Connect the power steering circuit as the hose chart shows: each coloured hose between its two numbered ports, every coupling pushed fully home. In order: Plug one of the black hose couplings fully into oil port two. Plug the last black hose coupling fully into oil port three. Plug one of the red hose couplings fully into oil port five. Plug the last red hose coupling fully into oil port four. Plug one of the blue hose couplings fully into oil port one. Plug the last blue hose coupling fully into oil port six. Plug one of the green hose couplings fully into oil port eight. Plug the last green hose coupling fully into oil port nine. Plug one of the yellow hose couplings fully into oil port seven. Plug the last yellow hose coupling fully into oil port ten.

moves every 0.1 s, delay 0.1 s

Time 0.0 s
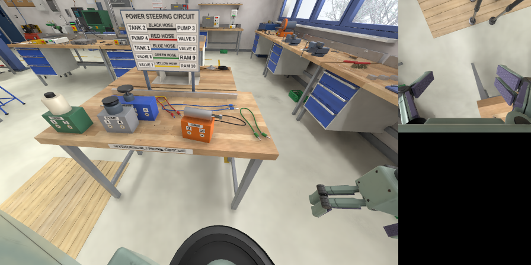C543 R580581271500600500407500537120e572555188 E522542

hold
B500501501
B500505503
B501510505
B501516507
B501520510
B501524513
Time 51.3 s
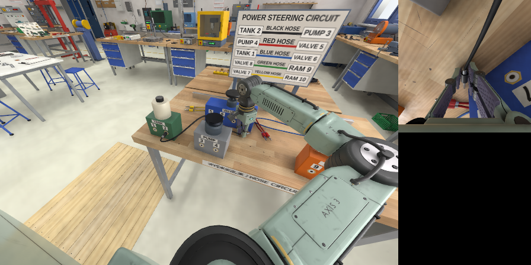C543 R554611373512599504468500595015e583556288 E522542

R500488500
R499476501
R495465501e493481501
R491458501e490477503
R489454502e487477507
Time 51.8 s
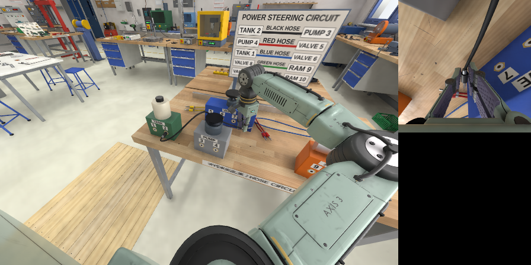C543 R552599373512599504468500595015e581552288 E522542

R485455503e486479508
R475468504e484482512
R467483505
R464493508
R465498511
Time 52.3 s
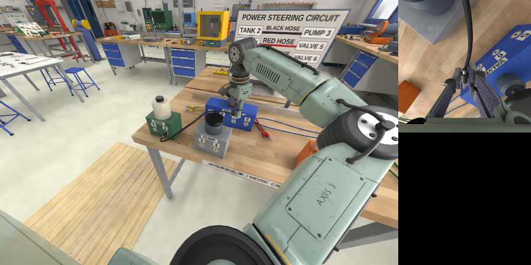C543 R540582375512599504468500595014e573542293 E522542

R461500515
R457501517e475497525
R456501516501497500500e473496525
R457499515501493499500e474497522
R462500512501490498500e477499518
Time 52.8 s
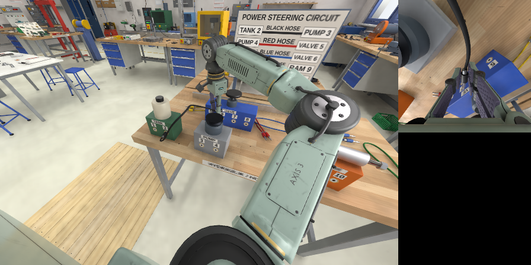C543 R518582383512599504465501594014e561541306 E522542

R465500506502487498500e482499513
R464500493502483498500e490498506
R463499480502481497500e496496501
R464500475502481497500e498495499
R466500473502482498500e498495499
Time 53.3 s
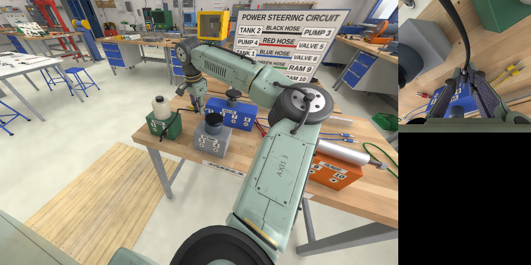C543 R498582380515598511440500580014e553540312 E522542

R472500474502485499500e500496498
R476501472501486499500e502498497
R481501465501485498500e506497493
R484501458502484498500e510497490
R485501454502483499500e512497489
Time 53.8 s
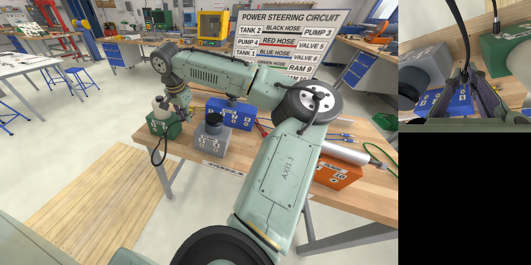C543 R484582363515597520419500559014e554537310 E522542

R487501455501485499500
R490501461500490499500
R495502467
R507506467499499500500
R518511466
